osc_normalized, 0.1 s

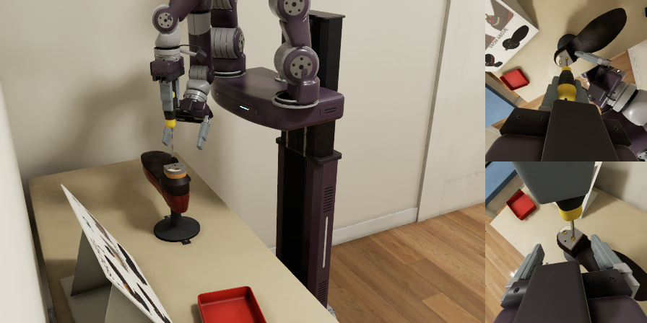R 342 46 277, 54 45 -71, 64 -77 0, 94. L 376 57 397, 0 1 -100, -76 -65 -1, 29. Base. Camera 897 1265 795, -48 -78 -40, -85 53 -1

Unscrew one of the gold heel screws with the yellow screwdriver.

[0.000, 0.000, 0.000, 0.000, 0.000, 0.000, -1.00, 0.006, -0.002, -0.012, 0.000, 0.000, -0.319, 1.00, 0.000, 0.000, 0.000]
